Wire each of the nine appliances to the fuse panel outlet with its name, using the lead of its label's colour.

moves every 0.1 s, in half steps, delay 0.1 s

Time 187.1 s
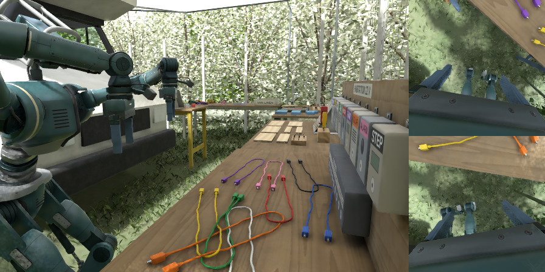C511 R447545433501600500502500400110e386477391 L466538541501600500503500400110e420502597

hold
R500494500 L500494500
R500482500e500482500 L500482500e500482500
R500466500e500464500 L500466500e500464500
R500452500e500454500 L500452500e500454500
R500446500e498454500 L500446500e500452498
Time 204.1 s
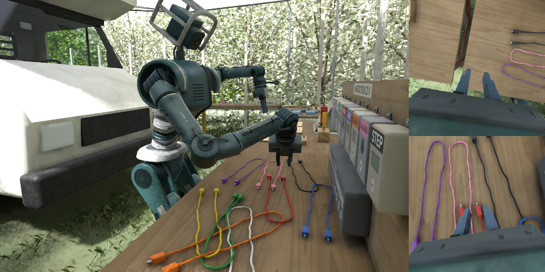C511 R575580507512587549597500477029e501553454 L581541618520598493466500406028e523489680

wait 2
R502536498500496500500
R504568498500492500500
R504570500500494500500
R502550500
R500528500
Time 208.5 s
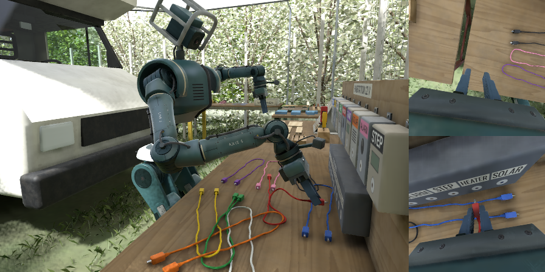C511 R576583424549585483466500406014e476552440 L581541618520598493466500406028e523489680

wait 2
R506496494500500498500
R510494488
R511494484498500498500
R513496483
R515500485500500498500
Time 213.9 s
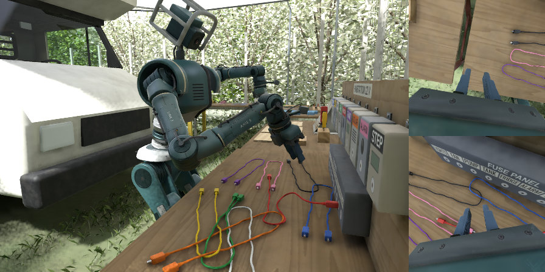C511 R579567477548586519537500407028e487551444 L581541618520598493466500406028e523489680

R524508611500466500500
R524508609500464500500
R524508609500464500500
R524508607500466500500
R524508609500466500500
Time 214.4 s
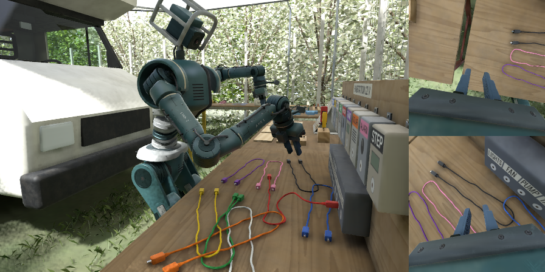C511 R586569507538586533566500424028e502553455 L581541618520598493466500406028e523489680

R522508609500464500500
R522508607500464500500
R522506607500466500500
R522508605500466500500
R522510605502466500500
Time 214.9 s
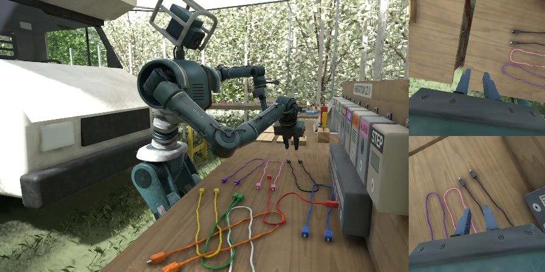C511 R592571537525587543587500450028e518550472 L581541618520598493466500406028e523489680

R522512605500466500500
R522520597500466500500
R517530585500470500500
R510536554500478500500
R505534524500484498500
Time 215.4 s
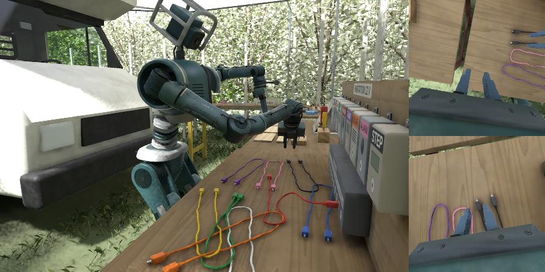C511 R597577563510587549598501479028e529542493 L581541618520598493466500406028e523489680

R502522506
hold
hold
R500500498
hold
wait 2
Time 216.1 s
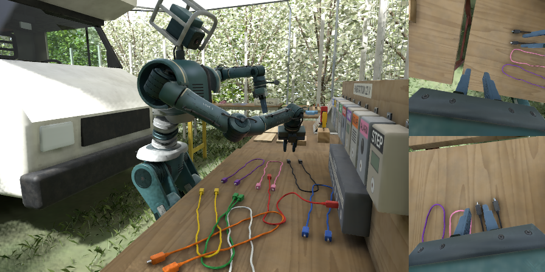C511 R597581564508587549599500484028e529542497 L581541618520598493466500406028e523489680

R502536502500496500500
R504570506500494500500
R502570506500496500500
R502550502500498500500
R500526500
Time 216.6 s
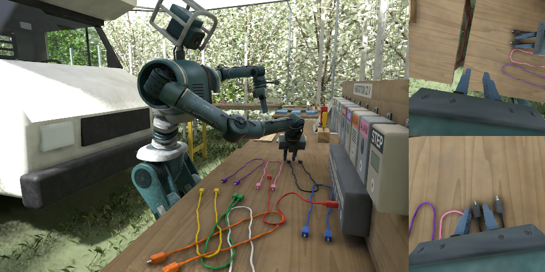C511 R598593565506587549599500487028e528543501 L581541618520598493466500406028e523489680

R500508500
R500506500500500500472
hold
hold
hold
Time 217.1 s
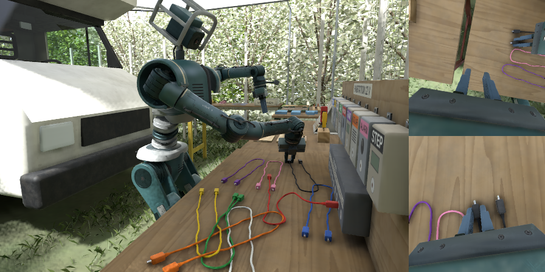C511 R597594565506586550599500488015e528544502 L580541618520598493466500406028e523489680

hold
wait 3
R500480496500506500500
R498454490500512500500
R487432464500520500500
R476428437500528500500
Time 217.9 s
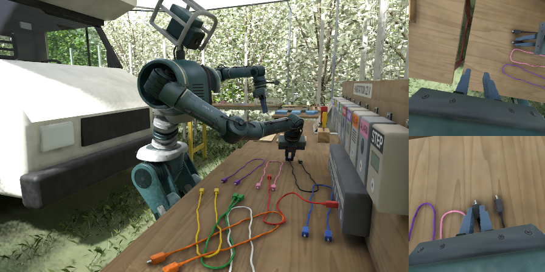C511 R597590564508586550599500483014e528545499 L581541618519598493466500406028e523489680

R467440415500532500500
R460456405500532502500
R458466402500532502500
R458472400500532502500
R460476395500532502500
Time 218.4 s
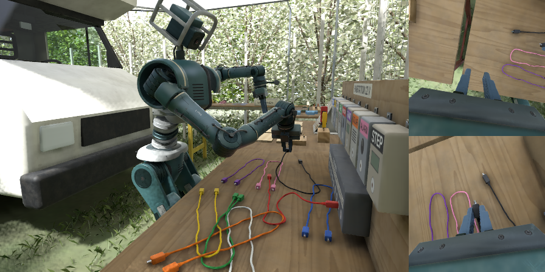C511 R589575542523586545590500456014e518552476 L581541618519598493466500406028e523489680

R460478393500534500500
R460484395500532500500
R460488393500532502500
R462492391500532502500
R464496393500532500500
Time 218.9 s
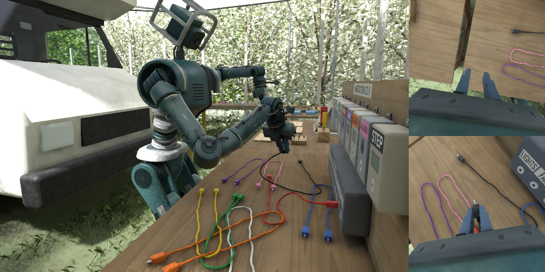C511 R578570514535586536572500431014e501555457 L581541618520598493466500406028e523489680

R464500393500534500500
R464500391500534500500
R464500391498532500500
R464500393498532502500
R464500391500532502500
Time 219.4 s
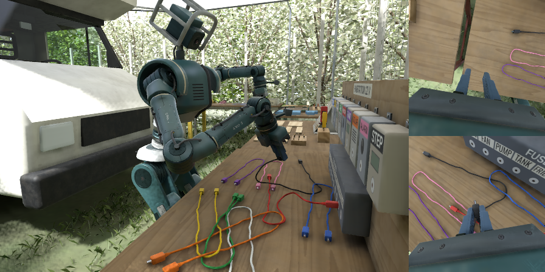C511 R568569484545586524547500412014e481553443 L581541618520598493466500406028e523488680

R464502391500532500500
R464500393500532500500e427478475
R462500393500532500500e431476479
R462500391498534500500
R462500391498534500500
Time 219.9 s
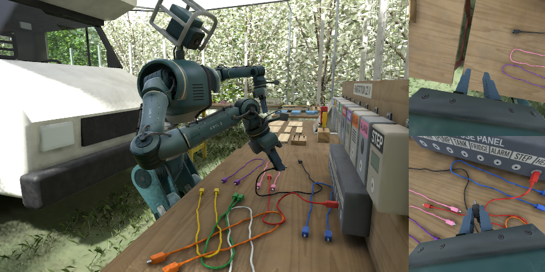C511 R557569451550586508515500401014e458545433 L581541618519598493466500406028e523489680

R462500391500532500500
R464500391500532500500
R468502389500532500500
R470506387500534500500
R476510389498534500500
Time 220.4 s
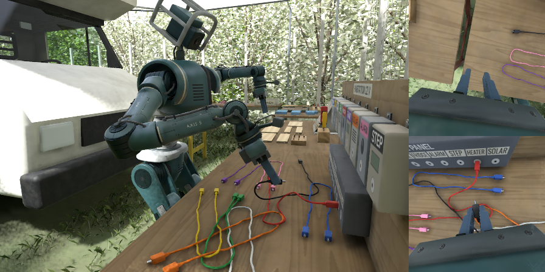C511 R548569424550586494487501401014e447538431 L581541618520598493466500406028e523489680

R482514387498534500500
R490518386500532500500
R496522386500532500500
R500526386498534500500
R504528388498534500500
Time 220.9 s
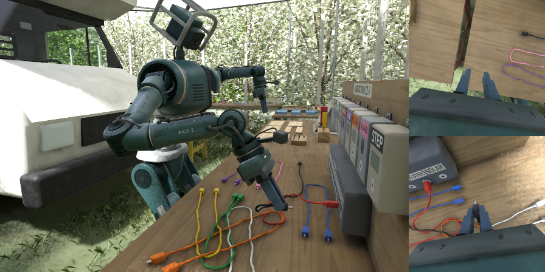C511 R544574390545586478455501411014e452538430 L581541618520598493466500406028e523489680

R504532390498532500500
R504538394500532500500
R505554412500532500500
R503564432498528500500
R502560460498518500500
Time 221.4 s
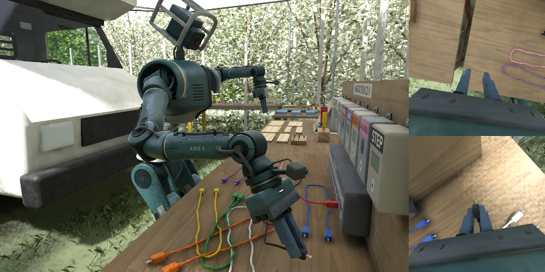C511 R545584365537587467432501427014e466540431 L581541618520598493466500406028e523489680

R503546486498508500531
R502526500
hold
hold
hold
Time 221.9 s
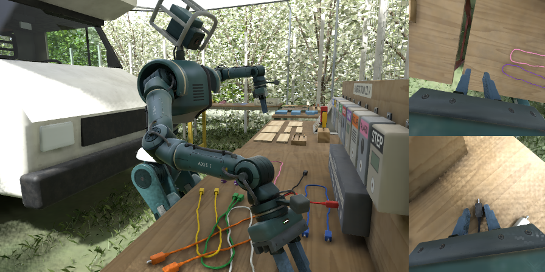C511 R545594360534586463426500433037e473542433 L581541618520598493466500406028e523489680

hold
hold
R502490500
R500476500
R500460500
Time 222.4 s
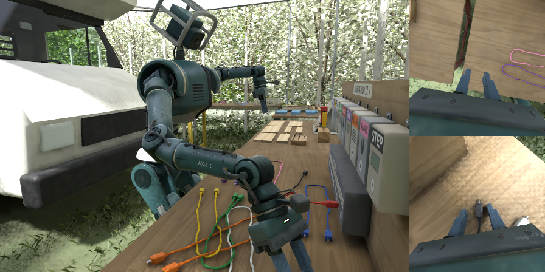C511 R545594360534586463426500433045e473542432 L581541618520598493466500406028e523489680

R500456500
R500470500
R500490500
hold
hold
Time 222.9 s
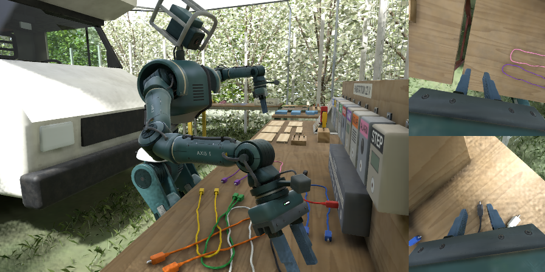C511 R545586360534586462426500433045e471540431 L581541618520598493466500406028e523489680

R494476502500500500483
R488450506500498500500
R483422515500488500500
R485408527500478500500
R496410548500472500500
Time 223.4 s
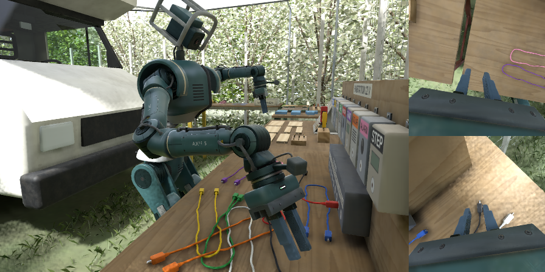C511 R543576361535586464428500430028e466537429 L581541618520598493466500406028e523489680

R509424570500470500500
R523450589500468502500
R534476601502468502500
R542494604502468500500
R546500604502468500500
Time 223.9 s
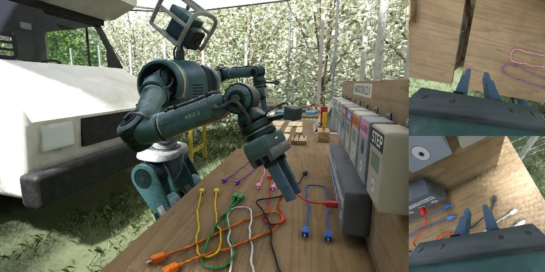C511 R546559381543586474450499413028e458533427 L581541618520598493466500406028e523489680

R546504604500468500500
R544502604500468500500
R544504604502470500500
R544502602502470500500
R544502602500468500500
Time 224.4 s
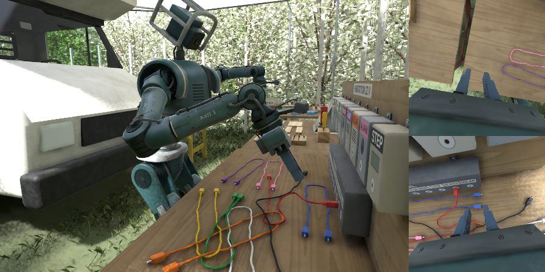C511 R558559409549586488477500403028e462538429 L581541618520598493466500406028e523489680

R544502604500468500500
R542502604500470500500
R542502604502470500500
R542502602502470500500
R542502600500468500500
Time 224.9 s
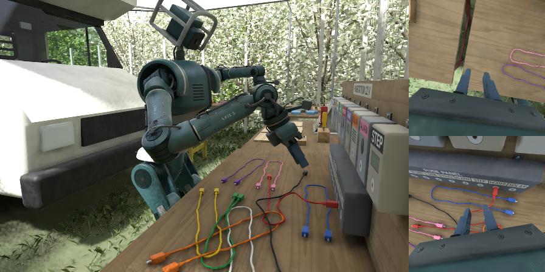C511 R571559441550587505509500400028e477544434 L581541618520598493466500406028e523489680

R542502602500468500500
R540502603500470500500
R540502603500470500500
R542502602502470500500
R542502602502470500500
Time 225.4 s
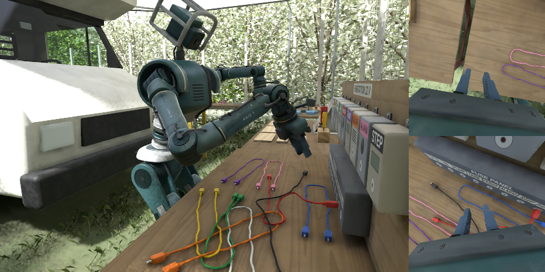C511 R581560466547587517535500406028e490546440 L581541618520598493466500406028e523489680

R542502602500470500500
R540502603500468500500
R540502603500470500500
R540502603500470498500
R540508601500470498500
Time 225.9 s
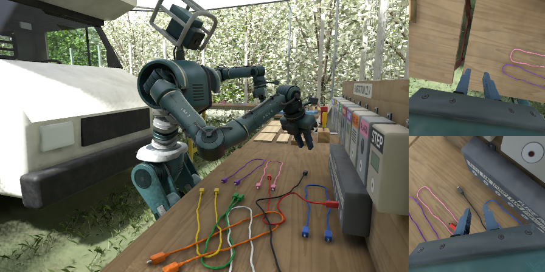C511 R593561497539587531563500422028e511546456 L581541618520598493466500406028e523489680

R538524597502468500500
R533544587502470500500
R522566561500472500500
R513578536500474500500
R505568516500480498500
